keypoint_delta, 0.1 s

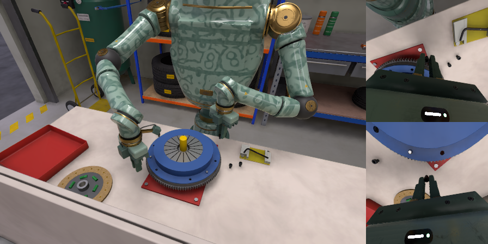R -167 554 478, -1 100 0, 65 0 -76, 12. L 154 556 649, 1 100 0, 63 -1 -77, 12. Base. Camera 642, -1 60 80, 100 1 0

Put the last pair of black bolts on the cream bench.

R470533523511501493491501508 L524535483491501509511501493 B500500500
